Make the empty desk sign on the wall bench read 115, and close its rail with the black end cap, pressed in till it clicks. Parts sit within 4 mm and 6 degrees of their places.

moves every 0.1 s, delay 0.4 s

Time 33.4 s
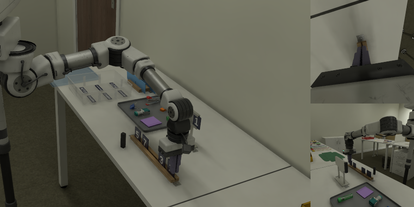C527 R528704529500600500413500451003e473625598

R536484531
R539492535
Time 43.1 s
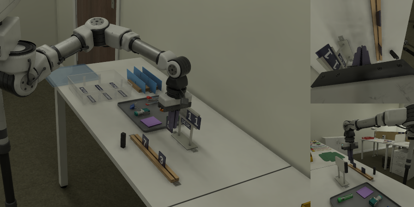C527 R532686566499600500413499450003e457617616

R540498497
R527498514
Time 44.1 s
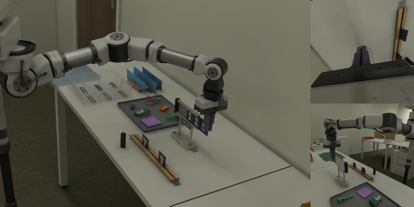C527 R558685563500600500413500450003e474623596

R497500505
R497500505
R497500506
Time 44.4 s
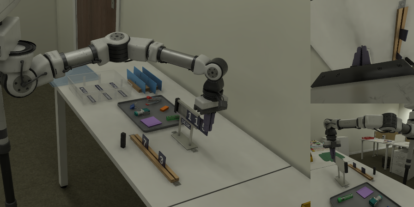C527 R558685563500600500413500450003e474623596

R497500505
R497500505
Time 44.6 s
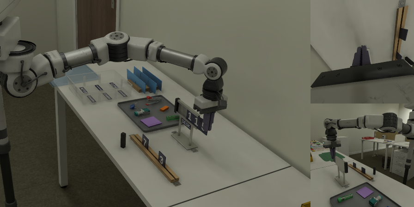C527 R557684564500600500413500450003e473622597

R498500504
R498500504
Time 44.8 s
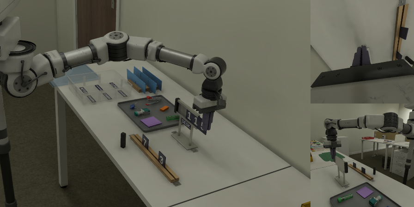C527 R557684565500600500413500450003e473622598

R498500504
R497500504
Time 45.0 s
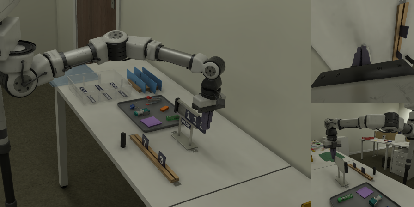C527 R556685566500600500413500450003e472622599

R497500505
R497500505
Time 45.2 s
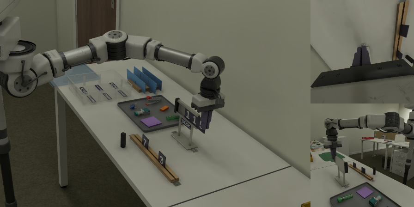C527 R556685567500600500413500450003e472622600

R497500505
R497499505
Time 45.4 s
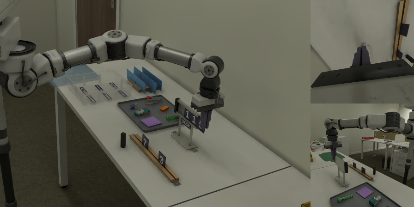C527 R555685568500600500413500450003e471622601

R496500506
R496500506
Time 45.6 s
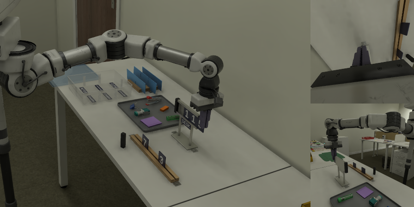C527 R555685569500600500413500450003e470622602

R497500505
R497500505
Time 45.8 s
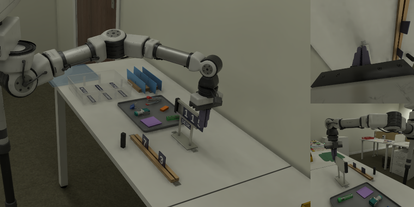C527 R554685570500600500413500450003e470622602

R497500505
R497499505
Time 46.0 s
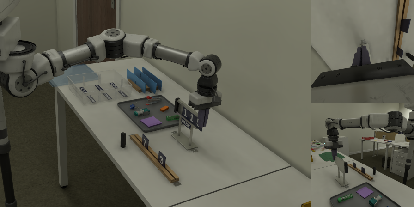C527 R553685571500600500413500450003e469622604

hold
R499500501500500500523
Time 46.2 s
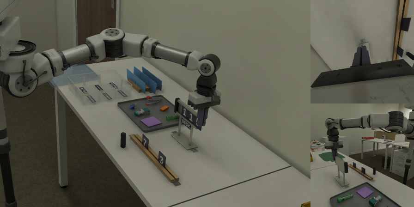C527 R553685572500600500413500450003e469622604

hold
hold
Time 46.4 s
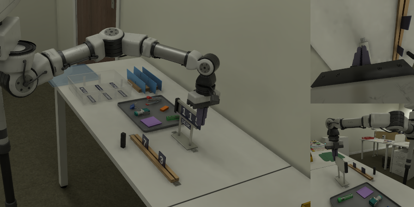C527 R552685573500600500413500450003e468621605

hold
hold
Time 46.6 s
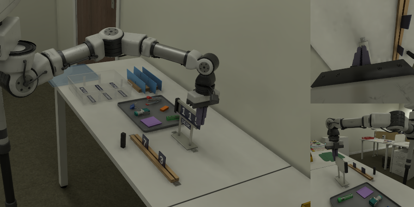C527 R552685573500600500413500450003e468621605

hold
hold
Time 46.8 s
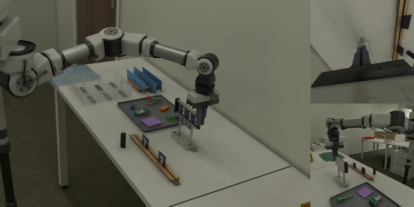C527 R552685573500600500413500450016e468621605

hold
R504499494
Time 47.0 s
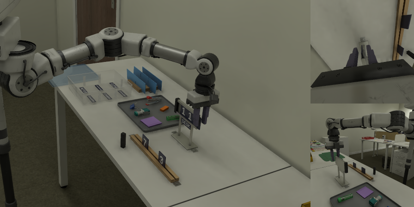C527 R552685573500600500413500450026e468621606

R506498487500501500500
R500498477500505500500
R489498471500509500505
R472499470500516500500
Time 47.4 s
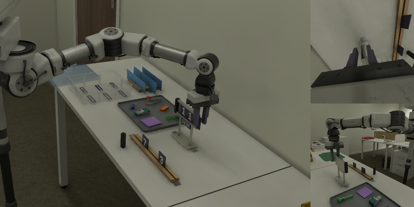C527 R552684573500600500413500450026e468621606

R458501476500521500510
R448504489500523500500
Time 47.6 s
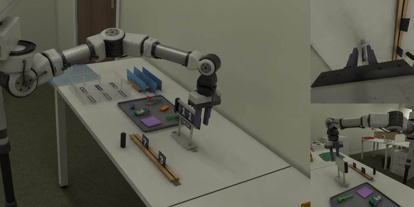C527 R553684569500600500412500452026e469621603

R444505500500524500515
R441508509500524501500
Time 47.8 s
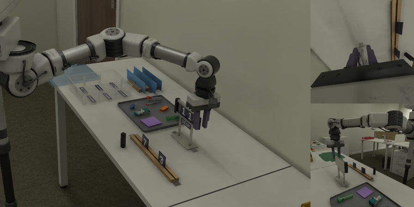C527 R548684562500600500408500461026e468620604

R440509514500525501500
R440511517500525501500
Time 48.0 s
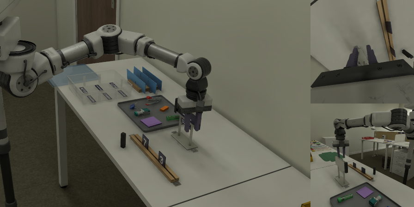C527 R541684560500600500404500473033e466619607

R440512517500525501503
R440514517500525501500
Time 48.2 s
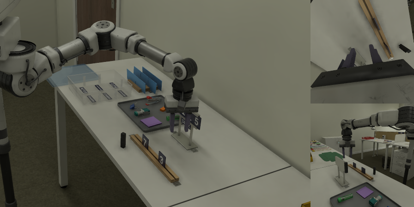C527 R526686561500600500400501493041e456618617

R442515516500524501500
R448514515500522501500
